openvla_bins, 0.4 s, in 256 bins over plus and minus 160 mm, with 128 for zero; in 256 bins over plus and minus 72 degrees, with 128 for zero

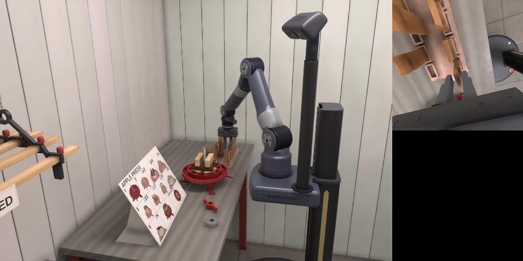R 188 100 1958, 4 95 31, 96 5 -27, 20. Base. Camera 817, -3 -95 -31

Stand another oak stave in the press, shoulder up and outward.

128 128 128 128 128 128 0 128 128 128
